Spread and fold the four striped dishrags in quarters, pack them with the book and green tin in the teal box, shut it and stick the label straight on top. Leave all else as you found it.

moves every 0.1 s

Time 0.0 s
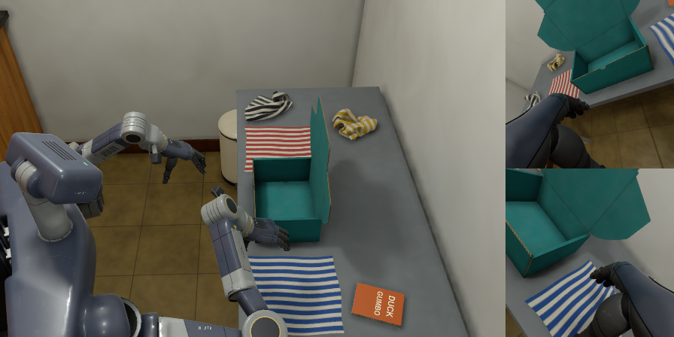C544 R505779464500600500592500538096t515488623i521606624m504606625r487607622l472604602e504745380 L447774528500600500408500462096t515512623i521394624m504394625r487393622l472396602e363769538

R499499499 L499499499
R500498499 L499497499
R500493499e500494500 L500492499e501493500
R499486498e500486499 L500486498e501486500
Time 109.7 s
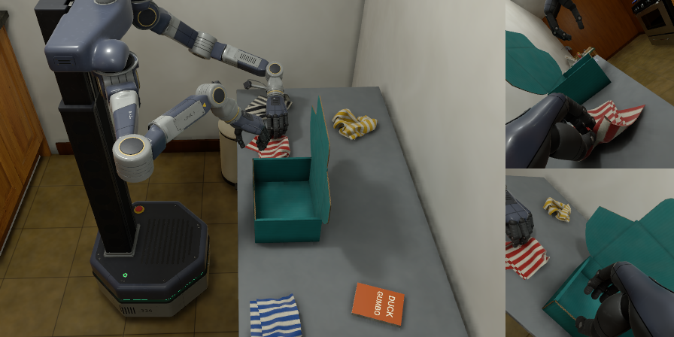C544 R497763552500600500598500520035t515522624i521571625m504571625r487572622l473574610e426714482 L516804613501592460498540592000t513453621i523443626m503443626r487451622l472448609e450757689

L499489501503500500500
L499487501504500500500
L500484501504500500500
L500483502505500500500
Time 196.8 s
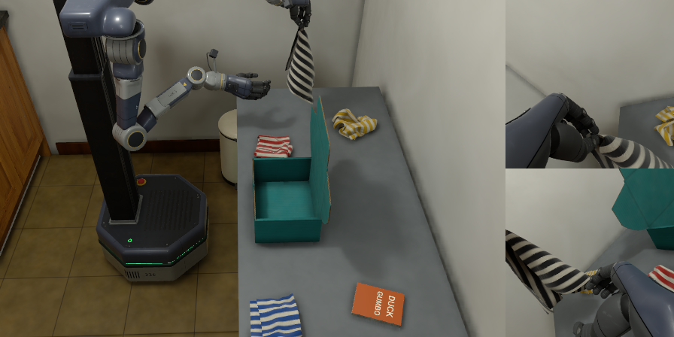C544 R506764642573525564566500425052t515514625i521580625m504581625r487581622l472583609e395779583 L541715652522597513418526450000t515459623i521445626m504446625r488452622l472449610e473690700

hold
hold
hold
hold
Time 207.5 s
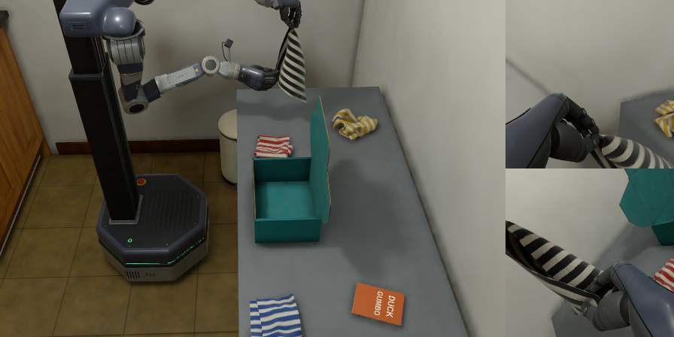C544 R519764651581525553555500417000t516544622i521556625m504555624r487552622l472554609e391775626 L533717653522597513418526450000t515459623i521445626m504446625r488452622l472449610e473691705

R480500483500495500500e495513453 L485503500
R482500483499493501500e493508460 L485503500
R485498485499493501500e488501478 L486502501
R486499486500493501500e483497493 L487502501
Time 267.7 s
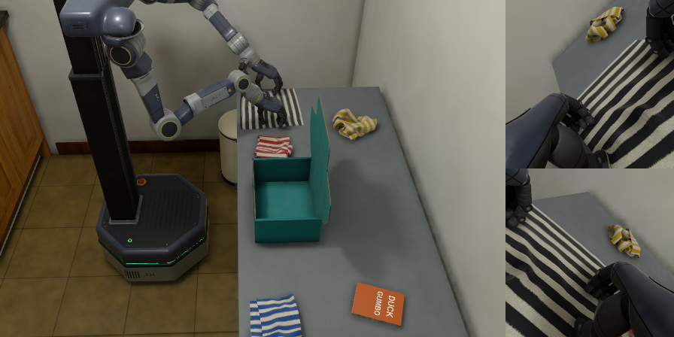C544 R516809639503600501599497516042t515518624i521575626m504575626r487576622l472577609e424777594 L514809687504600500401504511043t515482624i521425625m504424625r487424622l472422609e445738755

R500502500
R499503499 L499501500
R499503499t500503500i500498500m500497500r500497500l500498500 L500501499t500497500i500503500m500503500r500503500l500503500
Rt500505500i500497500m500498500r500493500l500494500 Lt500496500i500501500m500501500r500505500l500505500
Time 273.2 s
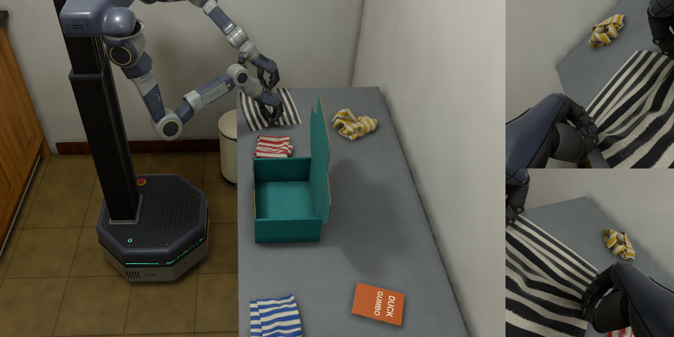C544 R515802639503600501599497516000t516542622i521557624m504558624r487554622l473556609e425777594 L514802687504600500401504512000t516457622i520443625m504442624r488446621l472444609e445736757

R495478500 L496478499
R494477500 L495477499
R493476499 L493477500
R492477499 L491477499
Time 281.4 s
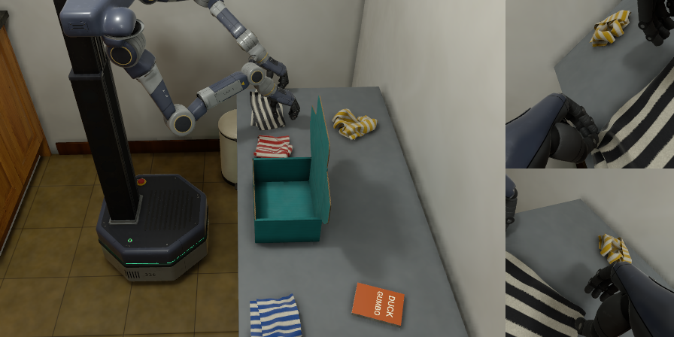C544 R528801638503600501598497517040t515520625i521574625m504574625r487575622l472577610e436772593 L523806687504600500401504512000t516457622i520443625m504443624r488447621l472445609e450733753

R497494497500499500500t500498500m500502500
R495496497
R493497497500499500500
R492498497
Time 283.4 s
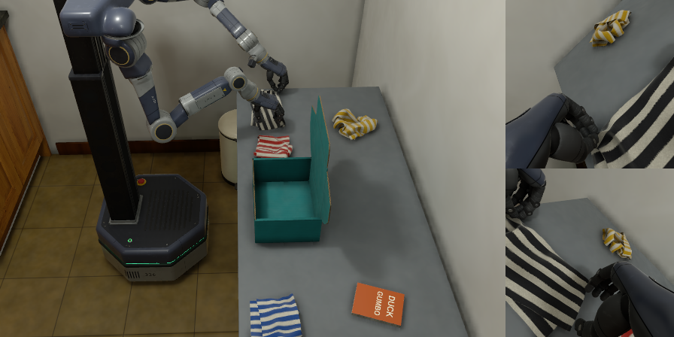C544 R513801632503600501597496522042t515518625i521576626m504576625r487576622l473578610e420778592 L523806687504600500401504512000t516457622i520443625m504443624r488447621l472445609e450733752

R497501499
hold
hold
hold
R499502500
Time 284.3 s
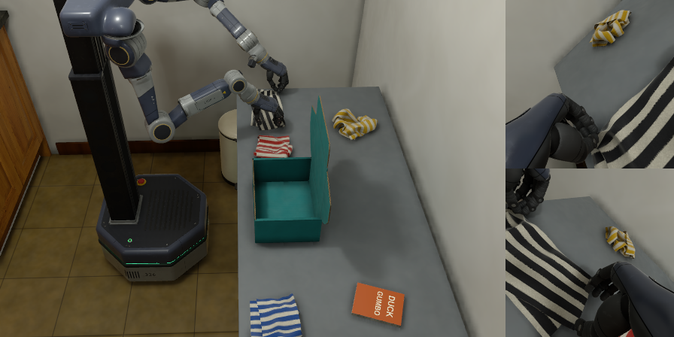C544 R513805633503600501597497523042t515518625i521576626m504576625r487576622l473578610e419779593 L523806687504600500401504512000t516457622i520443625m504443624r488447621l472445609e450733752

R499508500
R499508500
R499508499
R499506500
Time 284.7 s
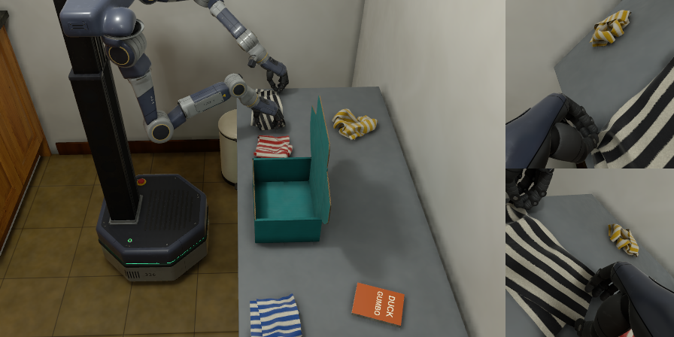C544 R512808633503600501597497523042t515518625i521576626m504576625r487576622l473578610e418779593 L523806687504600500401504512000t516457622i520443625m504443624r488447621l472445609e450733752

R499504499
R499502499
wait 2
R499500500
R499502500
R499503500
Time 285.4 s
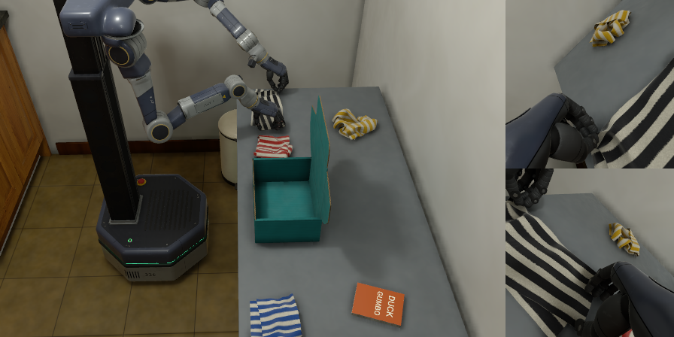C544 R513809633503600501597496523043t515518624i521576626m504576625r487576622l473578610e417779593 L523806687504600500401504512000t516457622i520443625m504443624r488447621l472445609e450733752

R499504500
Rt501503500i500498500m500499500r500494500l500494500
Rt501509499i500495500m500498500
Rt501515498i500493499m500496499r500495500
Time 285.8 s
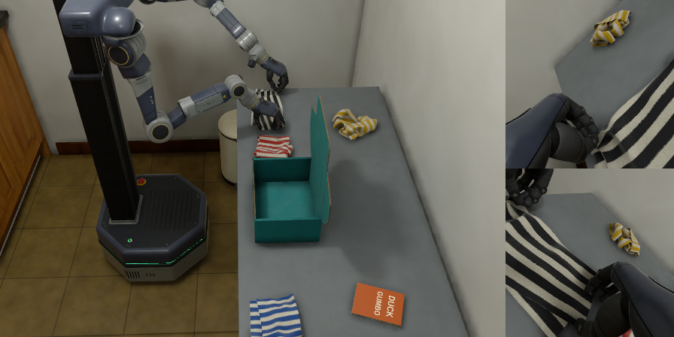C544 R513810633503600501597497523037t515521624i521573626m504574625r487571622l473573610e417779593 L523806687504600500401504512000t516457622i520443625m504443624r488447621l472445609e450733752

R499503499t501516497i500493498m500496499r500497500l500497500
Rt501512497i500493498m500496499r500497500l500497500
Rt501507499i500494500m500496500r500496500l500496500
R498502500i500495500
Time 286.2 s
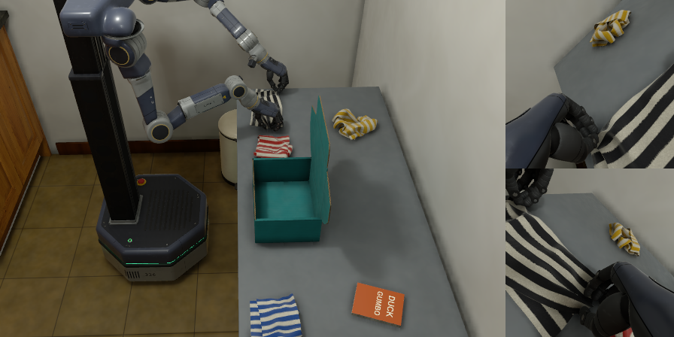C544 R513810633504600501597496523016t516536621i521566624m504568624r487567622l473569610e417779593 L523806687504600499401504512000t516457622i520443625m504443624r488447621l472445609e450733752

R498503500t500502500i500496500m500497500r500497500l500497500
Rt500499501r500496500l500496500
Rt499497501i500499500
R498504499t499496502m500500501r500497500l500497499
Rt499495502i500500501
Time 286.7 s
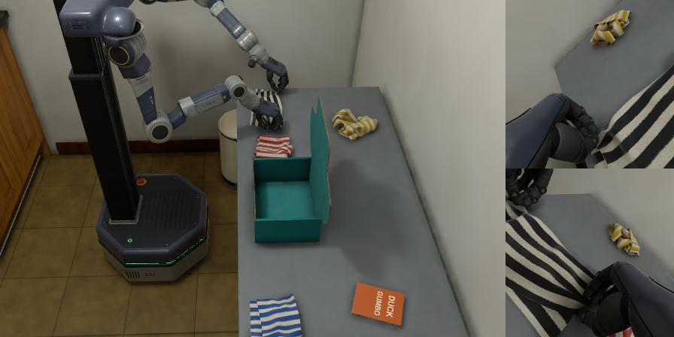C544 R513810633504600501597495523014t516536623i521564624m504566625r487562622l473564609e417779593 L523806687504600500401504512000t516457622i520443625m504443624r488447621l472445609e450733752

hold
Rt499494502i500501501r500502500l500502500
Rt500496501r500499500l500499500
Rt500503500i500498500m500499500
R497504499t501508498i500495499m500497500
Rt501510497i500494498m500497499
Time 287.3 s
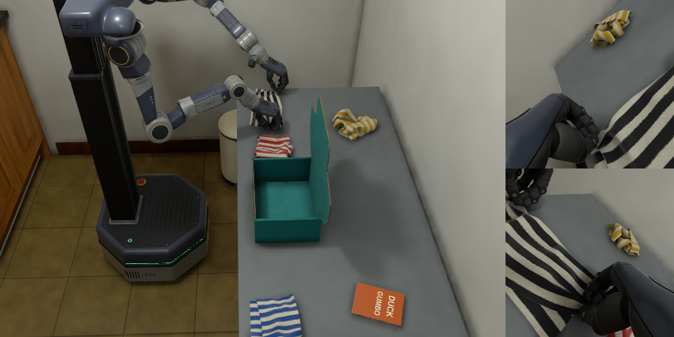C544 R513810633504600501597496523009t516539622i521562625m504564625r487561622l473563609e417779593 L523806687504600500401504512000t516457622i520443625m504443624r488447621l472445609e450733752

Rt501508497i500494498m500497499r500498500l500499500
Rl500498500
hold
Rm500499500
hold
R498504499
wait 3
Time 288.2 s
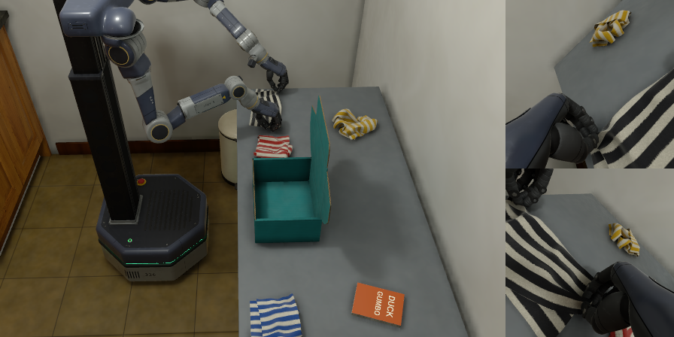C544 R513810633504600501597495523003t517543621i521560624m504562624r487559622l473561609e417779593 L523806687504600500401504512000t516457622i520443625m504443624r488447621l472445609e450733752

hold
R499500500
R498499500499501501500
R499496500499502501500
R500492500500503501500m500499500
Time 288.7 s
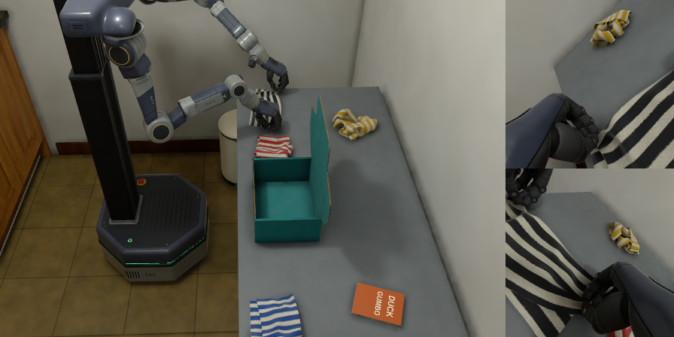C544 R513809633503600500598497522002t517543621i521559624m504562624r487559622l473561609e418779593 L523806687504600500401504512000t516457622i520443625m504443624r488447621l472445609e450733752

R502490500500503500500t500503500i500497500
R502489500500503500500
R502489500500503500500m500499500r500499500
R502489501500503500500t500504499i500496499m500498500r500498500l500498500
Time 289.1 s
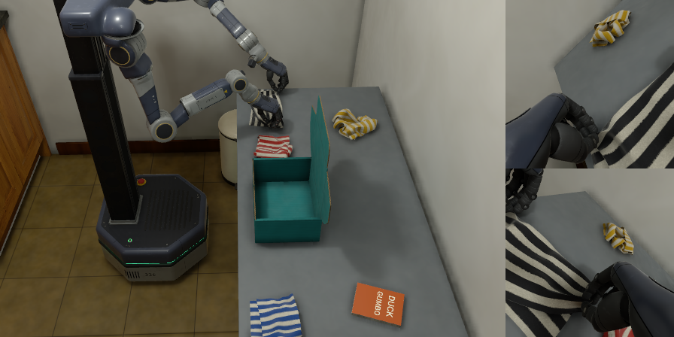C544 R514805633503600500599497517001t517544621i521559624m504561624r487559622l473561609e421778593 L523806687504600500401504512000t516457622i520443625m504443624r488447621l472445609e450733752

R502489501500503500500
R502489501500503500500t500505499m500498500r500498500
R502489501500504500500t500505498l500499500
R502489501500504500500i499495499m500498500
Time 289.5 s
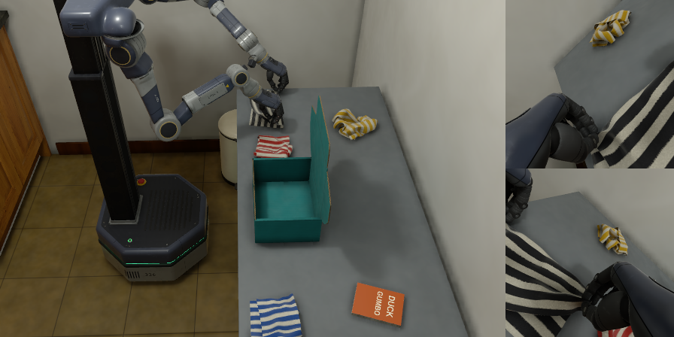C544 R515800634503600500599497511000t516544622i521559624m504560625r487557622l472559609e424777593 L523806687504600500401504512000t516457622i520443625m504443624r488447621l472445609e450733752

R502490501500504500500t500506498r500499500l500499500
R502491501500503500500m500497499
R502492501500502500500i500494498r500499500l500499500
R501495500500502500500r500499500l500498500
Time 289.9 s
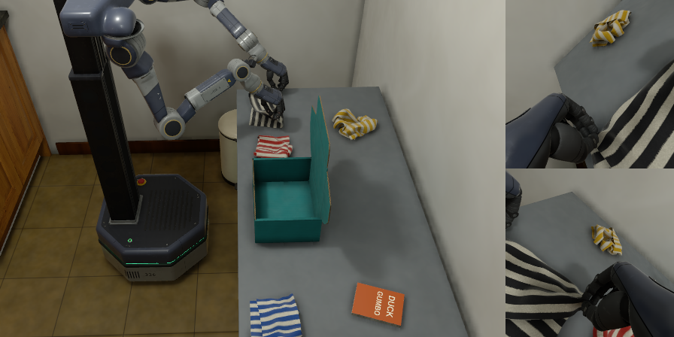C544 R517796634503600500600498507000t516544622i521558625m504559624r487556622l472558609e428776594 L523806687504600500401504512000t516457622i520443625m504443624r488447621l472445609e450733752

Rm500498499r500499500
hold
R499499500t500507498
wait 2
R497500500500501500500i499493498m500498500r500499500
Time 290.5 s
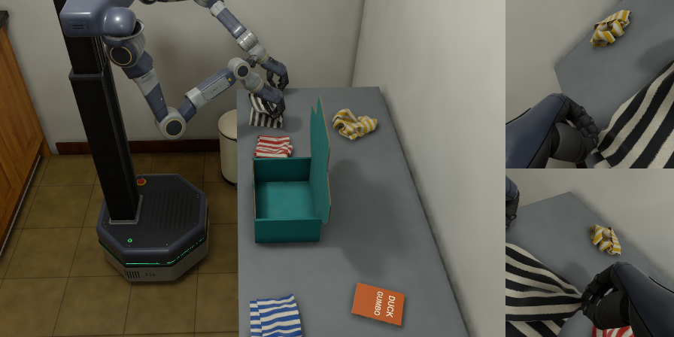C544 R517796634502600500600498506000t516545622i521559625m504558624r487555622l472556609e428776594 L523806687504600500401504512000t516457622i520443625m504443624r488447621l472445609e450733752

R495501500500503500500t500507497
R492502501500504499500
R489503501500505499500i500492497m501498499r500499500l500499500
R489504502500505499500
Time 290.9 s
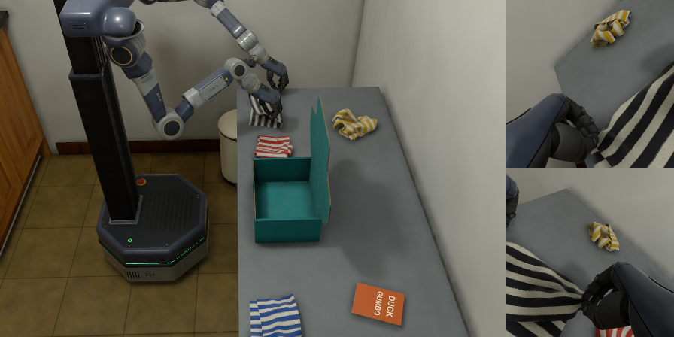C544 R514797635503600500600497500000t516545622i521558625m504557624r487554622l472556609e425777594 L523806687504600500401504512000t516457622i520443625m504443624r488447621l472445609e450733752

R490504502500505500500
R490506501500505500500
R491508501500504500500
R491509501500504500500
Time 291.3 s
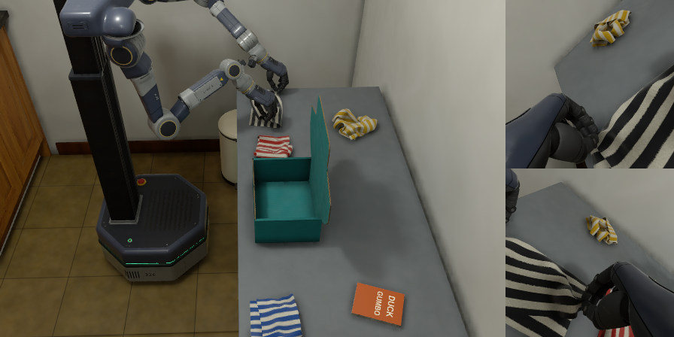C544 R510800636503600499600497493000t516545622i521558625m504557624r487553622l472555609e422778595 L523806687504600500401504512000t516457622i520443625m504443624r488447621l472445609e450733752

R492509501500503500500i499492498
R493509501500503500500
R493510501
R494509501500502500500
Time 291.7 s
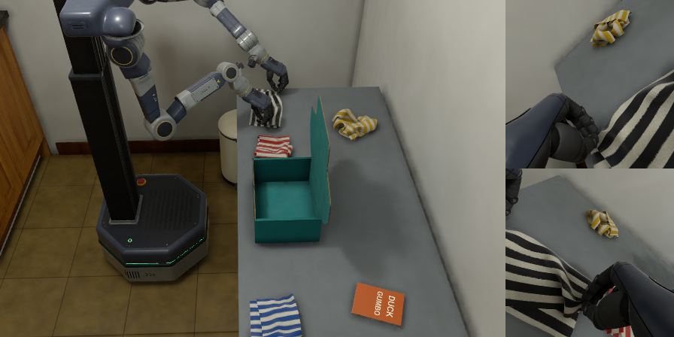C544 R507804636503600499599496488000t515544622i521557625m504557624r487553622l472555609e418779596 L523806687504600500401504512000t516457622i520443625m504443624r488447621l472445609e450733752

R495509500t501508497
R496507500m500498500
R497505500
hold
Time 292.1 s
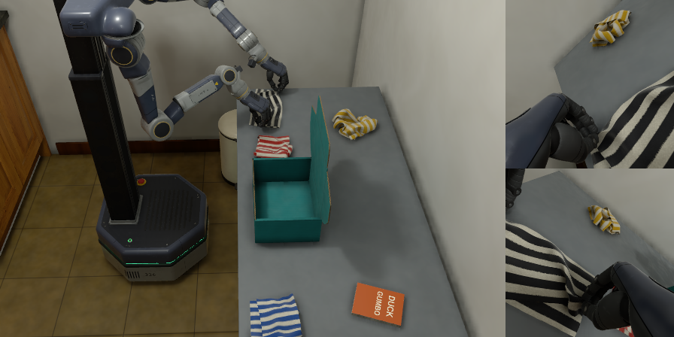C544 R506808637503600499599497487000t515544622i521557625m504557624r487553622l472555609e416780596 L523806687504600500401504512000t516457622i520443625m504443624r488447621l472445609e450733752

Rr500499500
Rm500498499
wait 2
Rt501504499i500494498m500499500r500502500l500501501
R498499499t500495501i500500499m500503501r500506500l500505501
R496500499t500487502i500506500m500507501r500511500l500509500
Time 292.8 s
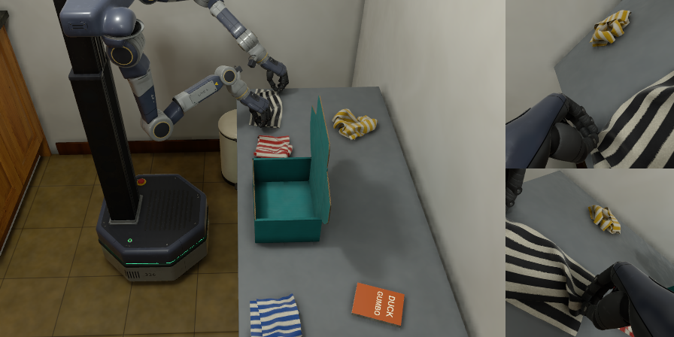C544 R505808637503600499599497487000t515543623i521558625m504557625r487555622l472557610e416780596 L523806687504600500401504512000t516457622i520443625m504443624r488447621l472445609e450733752

R495500500t500489502i500503500m500504501r500507500l500506500
R494499500t500484501i500511501m500510500r500511500l500510500
R493499500t500495500i500503500m500503500r500503500l500504500
R494499500t500490500i500510500m500509500r500510500l501510500
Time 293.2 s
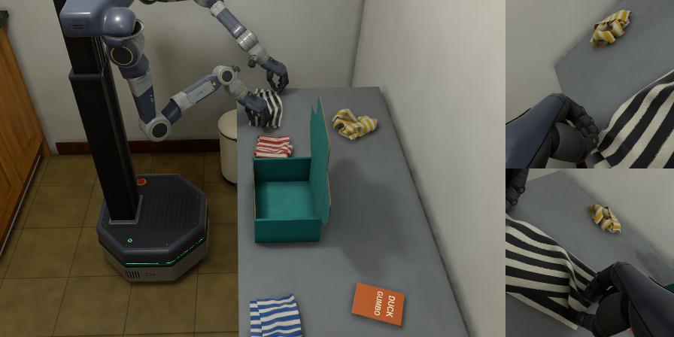C544 R503808637503600499599497487023t515528624i521566626m504566625r487566622l472567609e414780596 L523806687504600500401504512000t516457622i520443625m504443624r488447621l472445609e450733752

R496498500t500490500i500510500m500510500r500510500l500511500
R498496500t500491500m500509500
R499494499i500504500
R499492499
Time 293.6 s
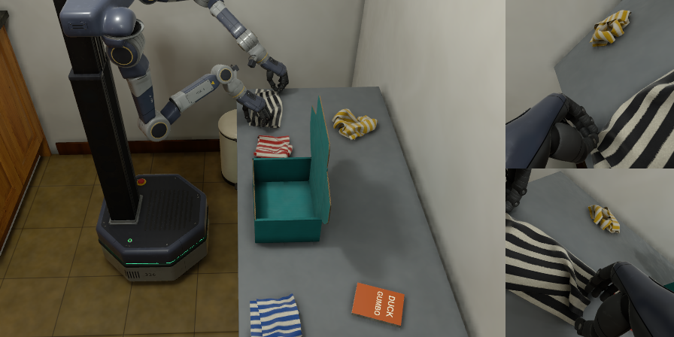C544 R502806637503600499599497487042t515519624i521575626m504576625r487576622l472578610e413780596 L523806687504600500401504512000t516457622i520443625m504443624r488447621l472445609e450733752

R499492500
R499493500
R500493500
R500493500
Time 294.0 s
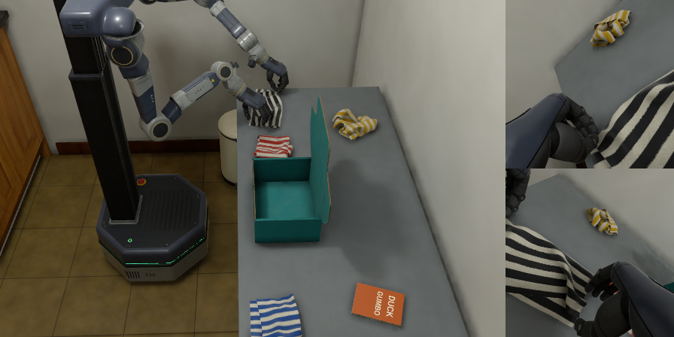C544 R502803637503600499599497487042t515518624i521575626m504576625r487576622l472578610e415780596 L523806687504600500401504512000t516457622i520443625m504443624r488447621l472445609e450733752

R499493500
R499494500
R500494500
R500493500
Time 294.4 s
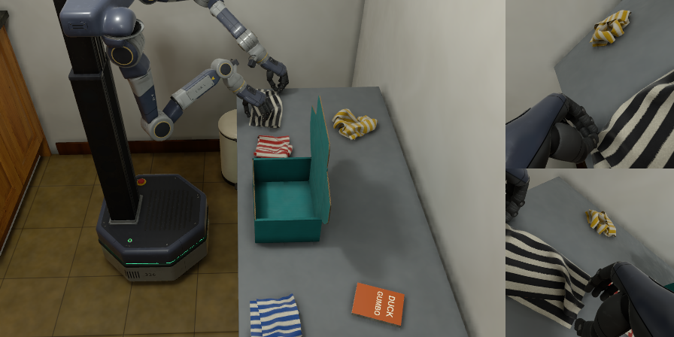C544 R502800637503600499599497487042t515518624i521575626m504576625r487576622l472578610e416779596 L523806687504600500401504512000t516457622i520443625m504443624r488447621l472445609e450733752

R500493500
R501494501
R501494501
R500495501
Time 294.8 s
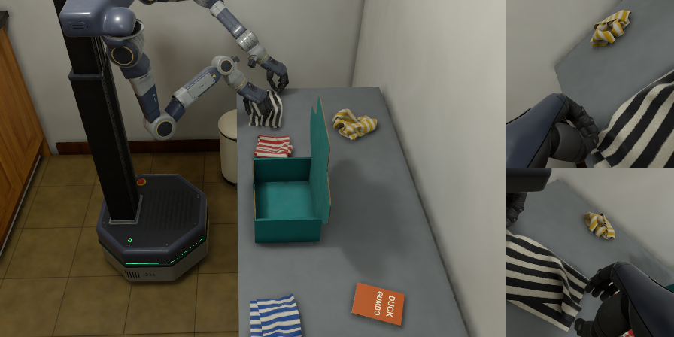C544 R503798638503600499599497487042t515518624i521575626m504576625r487576622l472578610e419779596 L523806687504600500401504512000t516457622i520443625m504443624r488447621l472445609e450733752

R499496500
R499497500
R500497500
hold
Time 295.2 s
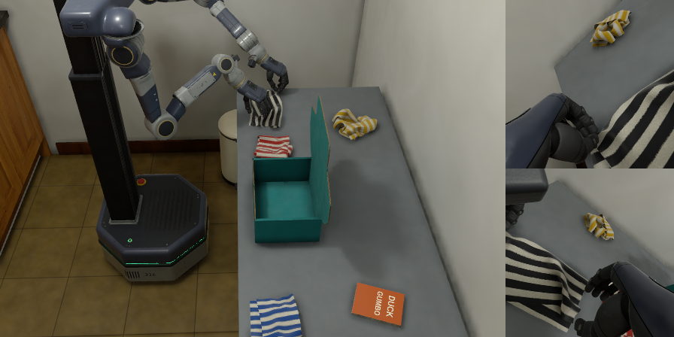C544 R503796638503600499599497487042t515518624i521575626m504576625r487576622l472578610e419779597 L523806687504600500401504512000t516457622i520443625m504443624r488447621l472445609e450733752

hold
hold
R499500500 L500499499t500493498i500506498r500499500
R499501500501499500500 L501499499t500501500i500501499m500498500r500495500l500496500
R499501500501498500500 L503500499t499510502i500496500m500495501r500491500l500493500
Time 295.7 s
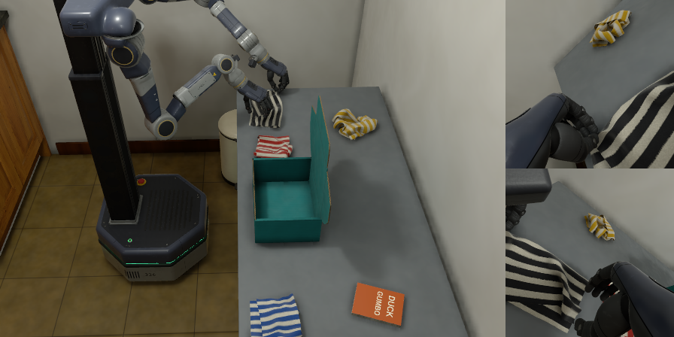C544 R503797638503600500599497488042t515518624i521575626m504576625r487576622l472578610e419779596 L524806687504600500401504512000t516458622i521443625m504442624r488444621l472442609e451733752

R499501499500497499500 L504499500t499511502i500495500l501493500
R500501500500496499500 L504499500t499517502i500488501m500490501r500490500l500492500
R500502500500496500500 L505498500t500507501i500496501m500497501r500496500l500495500
R500503500500496500500 L504496500t500510500i500491500m500491500r500490500l500490500
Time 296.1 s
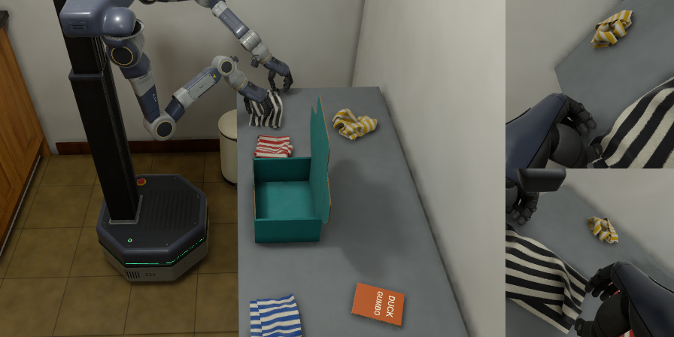C544 R504798639504600500600496494042t515518624i521575626m504576625r487576622l472578610e418779596 L526806687504600500401504512024t515473625i521434626m504434626r488434621l472433609e452733751

R499503501500496500500 L502495499t500502500i500498500m500498500r500497500l500495500
R499503501500496500500 L499492499500501500500t500507500i500493500m500493500r500493500l500492500
R499502501500496500500 L498489499500503500500t500502500i500498500m500498500r500498500l500497500
R499502501500496500500 L498489499500504500500t500505500i500495500m500495500r500495500l500495500
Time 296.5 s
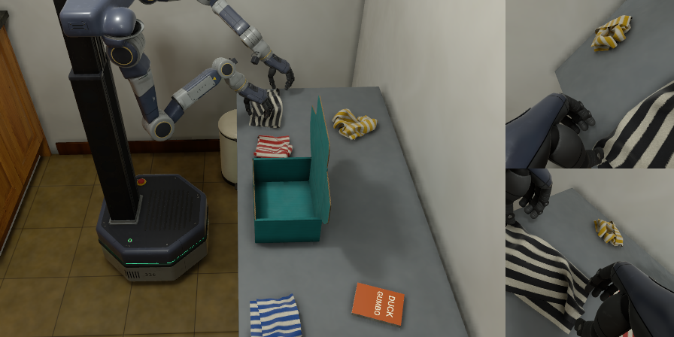C544 R504799639504600500600496500042t515518624i521575626m504576625r487576622l472578610e417779596 L527802687503600499401504515035t515478625i521428625m504428625r487428622l472425609e452731752

R500502501500496500500 L498489499500504500500t500502500i500498500m500498500r500498500l500498500
R500503500500497500500 L497492499500504500500t500504500i500497500m500497500r500497500l500497500
R500503500501497500500 L496495498500504500500m500498500
R499502500501496500500 L495496498500505500500e501493502
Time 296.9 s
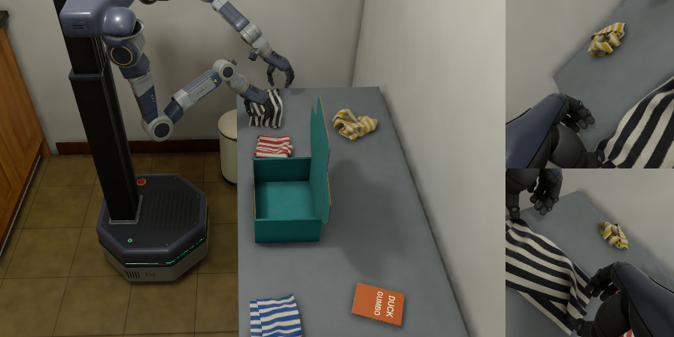C544 R504801640503600501600497506042t515518624i521575626m504576625r487576622l472578609e416779596 L526800687503600499402503521042t515482625i521425625m504425626r487424622l472422609e452729754

R499502500500496500500 L493496497500505500500e501493502
R499502501500497500500 L491497496500506500500e499493504
R499503501500497500500 L490497496500507500500e498495504
R500503500500496499500 L490497496500506500500
